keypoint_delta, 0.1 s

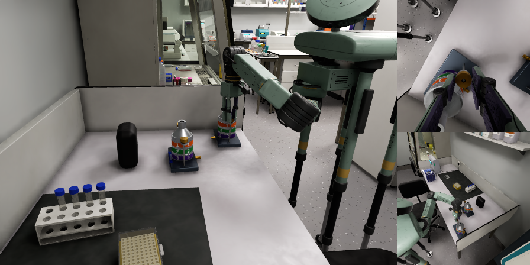R 137 377 1101, 0 100 0, -78 0 -63, 28. Base. Camera 1312, 0 38 93, 100 -1 0

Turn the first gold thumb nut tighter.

R500500500506500505493500495 B500500500
